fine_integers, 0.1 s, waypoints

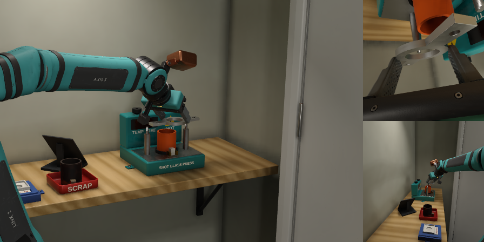R 557 -138 154, 75 -8 -65, 10 99 -1, 70. Camera -1045 -707 573, 92 31 -25, 33 -94 2
55730,-13775,15421,1137,22809,-610,6985

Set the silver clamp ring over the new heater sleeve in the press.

56423,-11151,14977,1419,22816,-599,5590
